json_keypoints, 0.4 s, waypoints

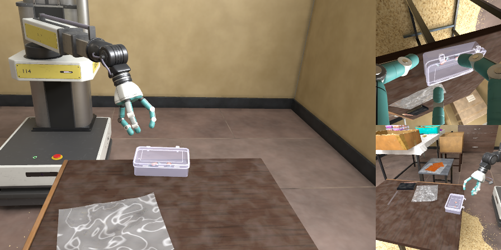R 608 442 91, 41 34 -85, 46 73 51, 64, tips 0 -40 147, 35 20 147, -35 20 147. Camera 1548 472 529, -90 12 -41, 11 99 5
{"arm": {"points": [558.8, 401.9, 192.8, 588.2, 411.6, 69.4, 627.1, 472.9, 112.3], "thumb": [0.0, -40.3, 146.6], "index": [34.6, 20.0, 147.0], "middle": [-34.8, 20.1, 146.9]}}

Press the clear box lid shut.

{"arm": {"points": [540.8, 389.3, 192.0, 569.9, 397.0, 68.4, 609.0, 459.1, 110.4], "thumb": [0.0, -40.4, 146.5], "index": [34.8, 20.3, 147.0], "middle": [-34.9, 20.2, 146.9]}}
